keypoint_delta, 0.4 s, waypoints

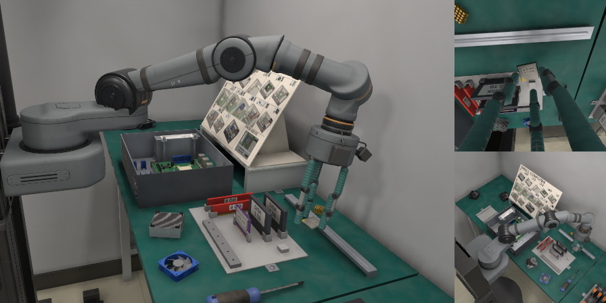R 202 416 723, -17 98 -9, 86 10 -50, 47. Base. Camera 491, 2 35 94, 100 -5 0

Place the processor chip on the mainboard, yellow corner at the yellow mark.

R441451566506501499490500504 B500500500
